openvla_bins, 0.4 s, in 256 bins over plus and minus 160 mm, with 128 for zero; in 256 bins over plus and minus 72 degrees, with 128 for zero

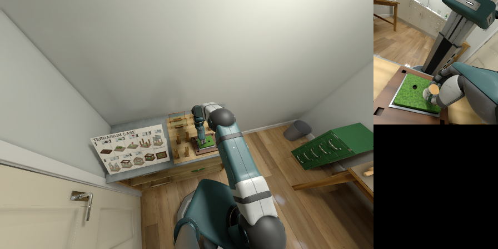R 124 115 923, 22 53 82, -6 84 -54, 21, tips 15 28 124, 24 63 125, 7 65 125. Base. Head 28 56. Camera 1756, 0 -56 -83

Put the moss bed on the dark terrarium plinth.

129 130 132 128 126 128 15 128 128 128 128 128 128 128 128 128 128 128 128 128 128
